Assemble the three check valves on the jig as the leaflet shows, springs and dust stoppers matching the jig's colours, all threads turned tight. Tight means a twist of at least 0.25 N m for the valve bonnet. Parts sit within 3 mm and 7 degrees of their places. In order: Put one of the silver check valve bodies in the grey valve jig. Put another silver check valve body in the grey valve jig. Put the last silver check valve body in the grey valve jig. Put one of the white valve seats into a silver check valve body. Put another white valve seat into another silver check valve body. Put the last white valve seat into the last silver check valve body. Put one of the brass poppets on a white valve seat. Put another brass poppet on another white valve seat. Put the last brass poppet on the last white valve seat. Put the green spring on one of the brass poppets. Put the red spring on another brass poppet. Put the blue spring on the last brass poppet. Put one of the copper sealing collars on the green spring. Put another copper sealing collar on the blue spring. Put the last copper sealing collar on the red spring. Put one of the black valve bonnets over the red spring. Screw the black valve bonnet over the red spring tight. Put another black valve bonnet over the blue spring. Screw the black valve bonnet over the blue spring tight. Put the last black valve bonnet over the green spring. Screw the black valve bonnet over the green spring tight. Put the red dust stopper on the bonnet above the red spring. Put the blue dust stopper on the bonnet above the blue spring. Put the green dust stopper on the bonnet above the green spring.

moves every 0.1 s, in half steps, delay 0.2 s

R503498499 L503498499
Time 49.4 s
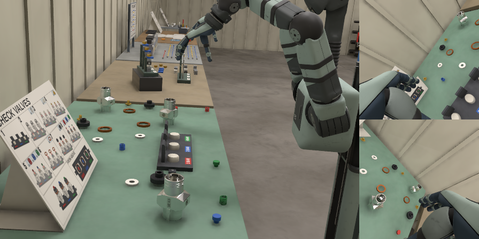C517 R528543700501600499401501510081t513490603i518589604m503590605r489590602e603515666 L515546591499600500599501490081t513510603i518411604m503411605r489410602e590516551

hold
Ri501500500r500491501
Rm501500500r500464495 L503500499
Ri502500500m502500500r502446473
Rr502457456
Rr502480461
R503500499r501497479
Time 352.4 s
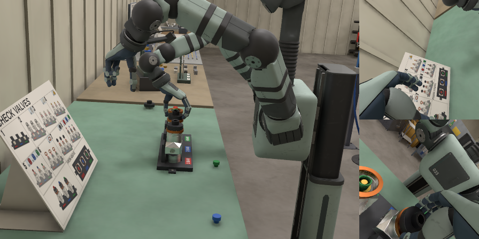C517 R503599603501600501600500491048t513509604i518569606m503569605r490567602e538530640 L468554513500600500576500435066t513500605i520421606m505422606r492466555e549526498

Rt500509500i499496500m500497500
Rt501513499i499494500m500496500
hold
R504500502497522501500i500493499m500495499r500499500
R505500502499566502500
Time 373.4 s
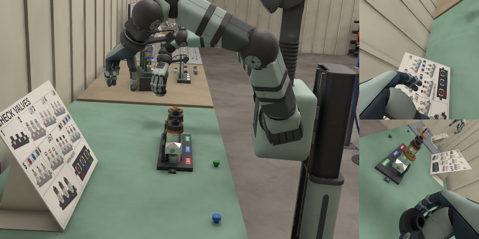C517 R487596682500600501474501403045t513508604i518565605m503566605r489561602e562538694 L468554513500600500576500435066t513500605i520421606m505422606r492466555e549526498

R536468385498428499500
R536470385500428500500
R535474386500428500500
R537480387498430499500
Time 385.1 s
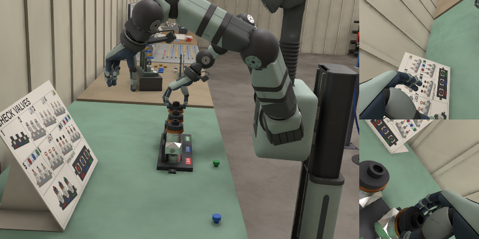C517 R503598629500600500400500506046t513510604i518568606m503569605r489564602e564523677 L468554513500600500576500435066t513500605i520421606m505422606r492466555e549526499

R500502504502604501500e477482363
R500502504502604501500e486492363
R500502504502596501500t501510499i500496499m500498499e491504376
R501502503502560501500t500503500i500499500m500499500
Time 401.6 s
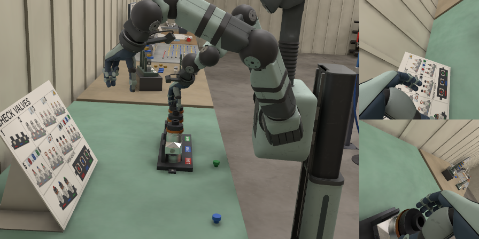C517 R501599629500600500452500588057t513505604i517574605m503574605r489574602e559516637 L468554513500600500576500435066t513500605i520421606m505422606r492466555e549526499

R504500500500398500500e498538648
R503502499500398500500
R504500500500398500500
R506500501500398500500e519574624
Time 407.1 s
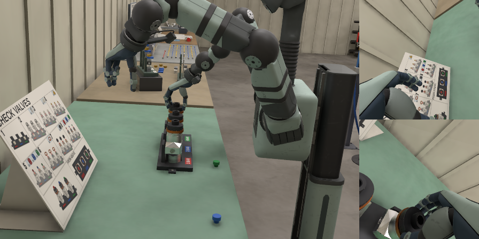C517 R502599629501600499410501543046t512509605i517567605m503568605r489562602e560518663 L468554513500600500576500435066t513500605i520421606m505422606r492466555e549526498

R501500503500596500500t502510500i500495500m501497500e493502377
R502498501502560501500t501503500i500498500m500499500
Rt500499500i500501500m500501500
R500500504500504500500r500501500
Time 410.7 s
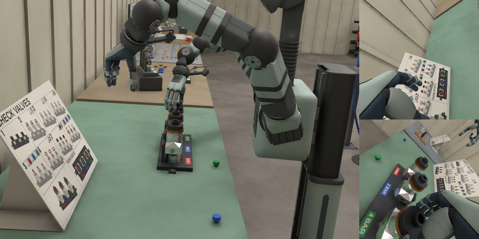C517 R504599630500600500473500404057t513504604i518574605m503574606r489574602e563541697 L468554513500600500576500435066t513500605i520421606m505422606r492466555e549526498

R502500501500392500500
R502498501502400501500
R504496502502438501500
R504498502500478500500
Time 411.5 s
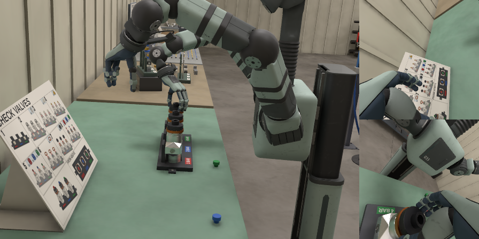C517 R503599630500600500574500433057t513504604i518574605m503574606r489574602e547529670 L468554513500600500576500435066t513500605i520421606m505422606r492466555e549526498

hold
R503498499
R503500499
hold
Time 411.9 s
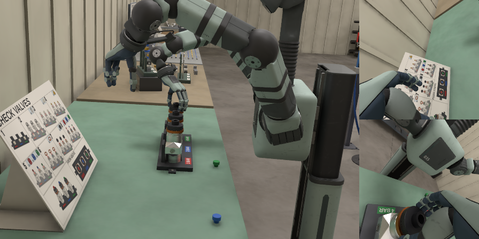C517 R503599630500600500574500433057t513504604i518574605m503574606r489574602e547529670 L468554513500600500576500435066t513500605i520421606m505422606r492466555e549526498

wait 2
R504498502t500502500i500499500m500498500r500499500
Rt500503500i500498500r500498500
Rt500506500i500495500m500495500r500495500
R504498502t500506500i500495500m500495500r500495500
Rt500505500i500495500m500495500r500495500
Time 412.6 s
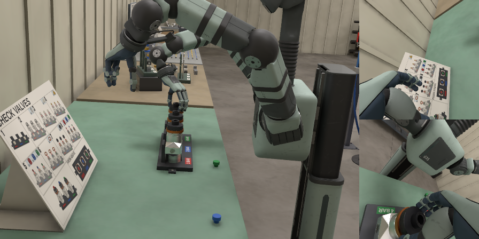C517 R503599630500600500574500433055t513506604i518573605m503573606r489573602e547529670 L468554513500600500576500435066t513500605i520421606m505422606r492466555e549526498

Rt499500500i500495500m500495500r500495500
R502498501t500501500i500499500m501499500r500495500
Rt500506500i500498500m501499499
Rt501512499i500496499m500498499
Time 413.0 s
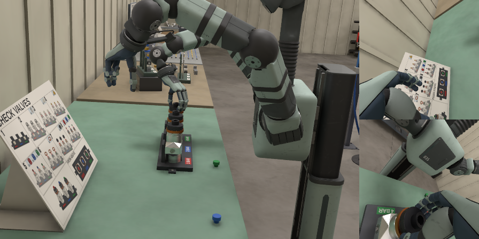C517 R504599630500600500574500433048t512508604i518568605m503568606r489566602e547529670 L468554513500600500576500435066t513500605i520421606m505422606r492466555e549526498

R502500501500504500500t501514499i500494499m500497499
R504500502500518500500t501512499m500496499
R504502502500530500500t501512499i499493500m500494499r500498500
R504502502500522500500
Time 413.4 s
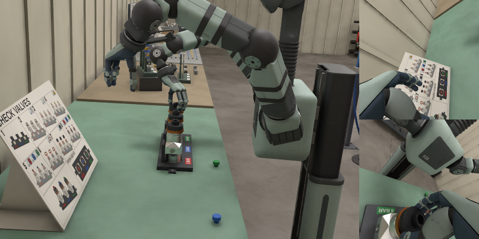C517 R503599630500600500572500431046t513510604i518568605m503569605r489564602e547529671 L468554513500600500576500435066t513500605i520421606m505422606r492466555e549526498

hold
R501502498500502500500t503512499
hold
R502500501
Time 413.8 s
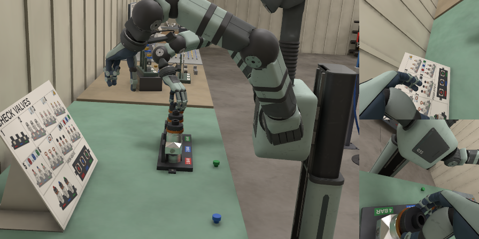C517 R504599630500600500563500422046t511510604i518568605m503569605r489563602e549531676 L468554513500600500576500435066t513500605i520421606m505422606r492466555e549526498

Rt502517498i500491499r500498500
Rt503528493i499484497m500491498r501496499
R502502501500502500500t505539488i499478495m500487497r501495499
R502502501500510500500r501496499
R503504499500518500500t504539487i499477495m501486497r500495499
R502504501500522500500
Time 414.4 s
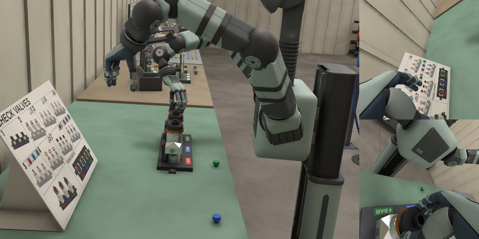C517 R504599630500600500562500422044t513511604i518567605m503568605r489562602e549531676 L468554513500600500576500435066t513500605i520421606m505422606r492466555e549526498

R502504501500522500500i499478495
hold
hold
R500504500500502500500
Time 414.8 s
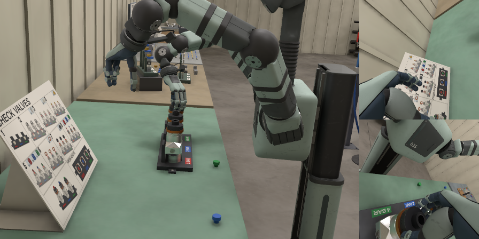C517 R504599630500600500551500414044t512511605i519566605m503568605r489562602e551533681 L468554513500600500576500435066t513500605i520421606m505422606r492466555e549526498

hold
R502504501500504500500
R502504501500510500500
R501504498500516500500
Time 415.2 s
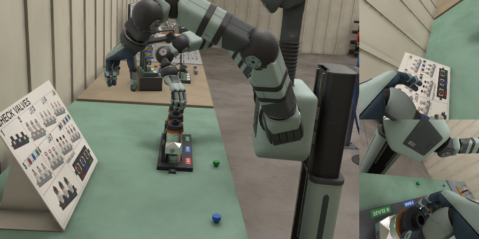C517 R504599630500600500549500413043t512511605i519566605m504568605r489562602e551533681 L468554513500600500576500435066t513500605i520421606m505422606r492466555e549526498

R501504498500520500500t507539486m500486497r501495499
R502504501500520500500
hold
hold
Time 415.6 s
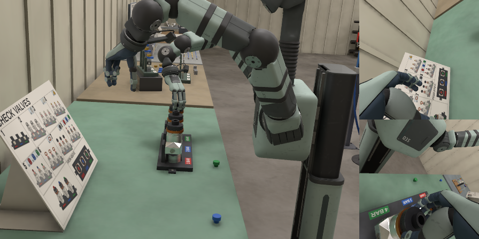C517 R504599630500600500539500408043t512511604i519566605m504568605r489562602e553535684 L468554513500600500576500435066t513500605i520421606m505422606r492466555e549526498

R500504500500510500500
R500504500500516500500
R502504501500512500500
hold
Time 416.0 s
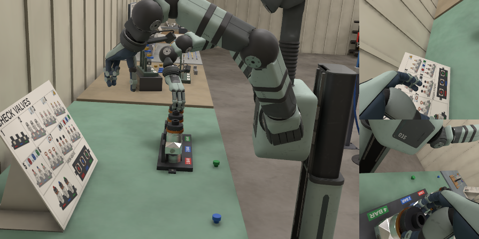C517 R504599630500600500533500406043t512511604i519566605m504568605r489562602e554535686 L468554513500600500576500435066t513500605i520421606m505422606r492466555e549526498

hold
R500504500500504500500
R500504500500506500500t509539486
hold
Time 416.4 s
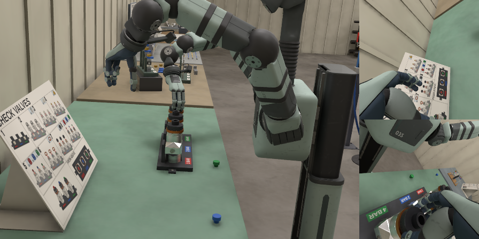C517 R504599630500600500530500405043t511511604i519566605m504568605r489562602e554536687 L468554513500600500576500435066t513500605i520421606m505422606r492466555e549526498

hold
R502500501500500500500
hold
hold
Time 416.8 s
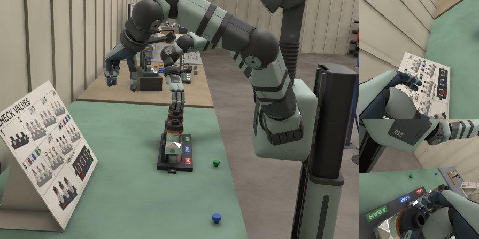C517 R504599630500600500529500404043t512511604i519566605m504568605r489562602e555536687 L468554513500600500576500435066t513500605i520421606m505422606r492466555e549526498

hold
R502498501500500500500
hold
hold
Rt509539486i497477494
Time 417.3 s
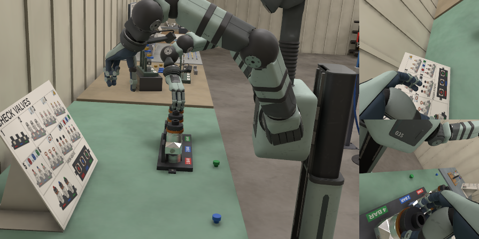C517 R504599630500600500531500405043t512511604i519566605m504568605r489562602e554536687 L468554513500600500576500435066t513500605i520421606m505422606r492466555e549526498

Rt508538488i497478495
Rt504519497i498489499m500494499r500498500
R502500501t499500500i501500500m500501500r500501500
Ri501500500
Rt501500500i501501500m500501500r500501500
Rt501500500i500501500r500501500
Rt501500500i500501500m500501500r500502500
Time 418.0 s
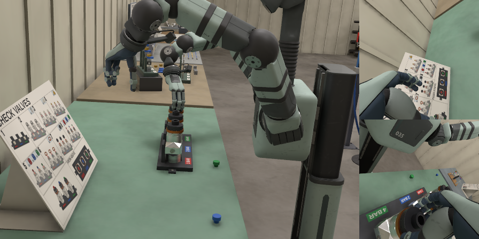C517 R504599630500600500531500405047t512509605i519568606m504570605r489563602e554536687 L468554513500600500576500435066t513500605i520421606m505422606r492466555e549526498

Rt501496499i500505500m500505500r500506500
Rt501492500i499509500m500509500r500511500
Rt500494500i498507500m500507500
Rt500498501i498502500m500502500
Rt500501500i499498500
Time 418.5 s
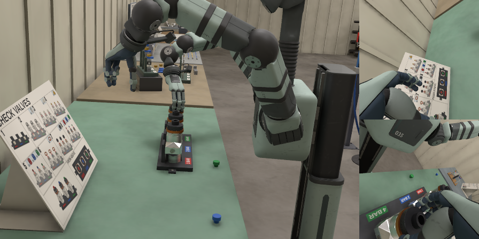C517 R504599630500600500530500405060t513504604i519575606m504577606r489571602e555536687 L468554513500600500576500435066t513500605i520421606m505422606r492466555e549526498

Rt500502500m500497500
Rm500497500
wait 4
R504498502500504500500
R504498502500506500500
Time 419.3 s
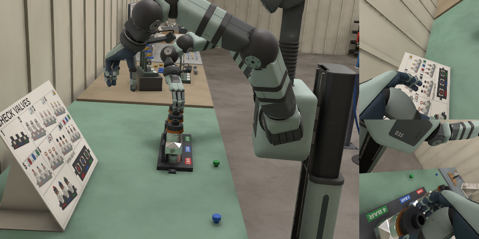C517 R504599630500600500530500405058t513504605i518574606m504575606r489575602e555536687 L468554513500600500576500435066t513500605i520421606m505422606r492466555e549526498

hold
hold
Rt500499500i500501500m500501500r501501500
hold
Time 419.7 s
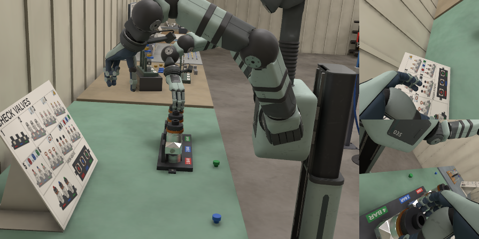C517 R504599630500600500528500404058t513504605i518574606m504575606r489575602e555536688 L468554513500600500576500435066t513500605i520421606m505422606r492466555e549526498

R502496501r500501500
R502482501
R500466500
R503456499
R503458499
R502474501
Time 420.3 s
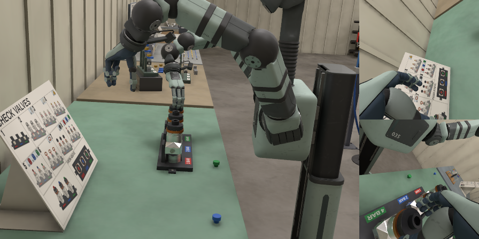C517 R504595630500600500528500404059t513503605i518575606m504575606r489576602e556535687 L468554513500600500576500435066t513500605i520421606m505422606r492466555e549526498

hold
R502500501
hold
hold
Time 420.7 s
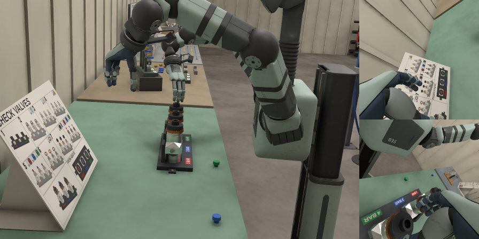C517 R504589630500600500528500404059t513503605i518575606m504575606r489576602e557533686 L468554513500600500576500435066t513500605i520421606m505422606r492466555e549526498

Rt500498500i500503500m500501500r500499500
Rt500493500i501507500m500505500r500485496
Rt500489499i502511499m501510500r501463480
Rt500489499m502512500r502463464
Rt500492499i501507499m502509500r504476463
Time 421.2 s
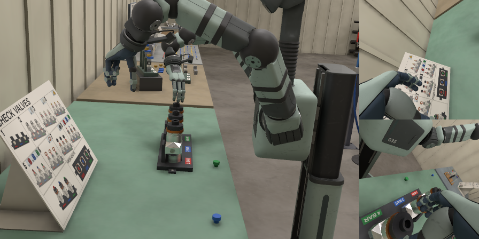C517 R504590630500600500528500404068t513499605i518580606m504578606r489566600e557533686 L468554513500600500576500435066t513500605i520421606m505422606r492466555e549526498

Rr502493474
Rr500498488
Rr500500494
hold
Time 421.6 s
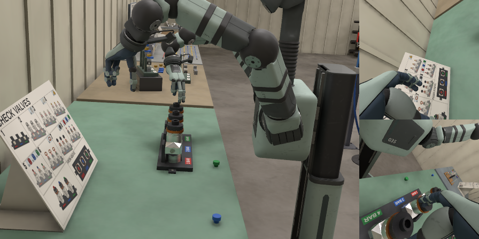C517 R504590630500600500528500404081t513490603i520589604m506589606r492534559e557533686 L468554513500600500576500435066t513500605i520421606m505422606r492466555e549526498

R503496503t500506501i500496501m500499499
R503482512499506502500t500510501i500492501m500495499
R502472529499516502500t500512501i500490501m500492500
R501482568500526500500t500511500i500490500m500490500
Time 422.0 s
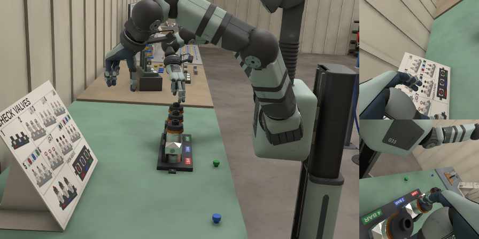C517 R504589630500600500527500404081t513493604i520587605m506588605r492534556e557533686 L468554513500600500576500435066t513500605i520421606m505422606r492466555e549526498

R500498603500536500500t500511500i500490500m500489500
R501512616500540500500t500511500i500489500m500489500
R500522618500540500500t500512500i500489500m500489500
R498528617500540500500t500507500i500490500m500489500e535528535
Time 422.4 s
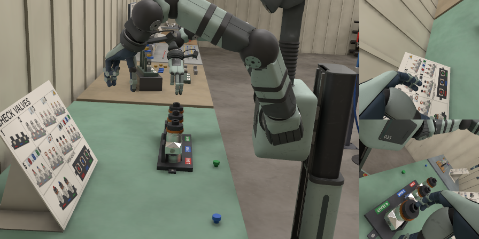C517 R504586647499600500505500400055t513507604i520573605m506576605r492534556e566533692 L468554513500600500576500435066t513500605i520421606m505422606r492466555e549526498

R499530616500540500500t500504500i500496500m500493500
R500534614501540498500t500503500i500496500m500495500
R500536614503540499500m500499500
R500536614502540501500t501515497i499491498m499493498r500500498
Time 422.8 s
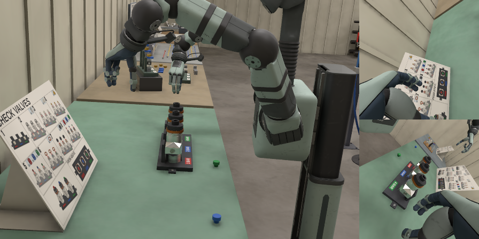C517 R503593673500600499474499403036t513515605i520563606m506564605r492534556e575539700 L468554513500600500576500435066t513500605i520421606m505422606r492466555e549526499

R500536614502542501500t500501500i500499500m500498500r500499500
R501538612502542501500
R501540612500540500500i501504501r500500501
R499542611500540500500
